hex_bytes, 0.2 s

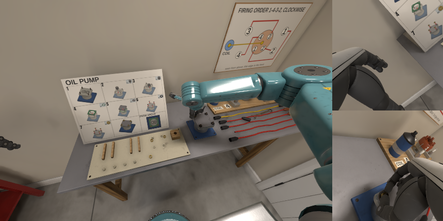R 149 418 386, -1 100 0, 74 1 68, 2, tips 18 34 107, 20 57 108, 7 46 63. L -473 330 116, 0 100 0, 25 0 -97, 96, tips 15 12 123, 21 -106 124, 4 -106 125. Base. Head -14 44. Camera 481, 0 70 71, 100 0 0

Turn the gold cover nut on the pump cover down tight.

7FA7EF8078087FCD30FFF8008008007FD80B810800800800800800800800800800000800800800800800800800800800800800800800800
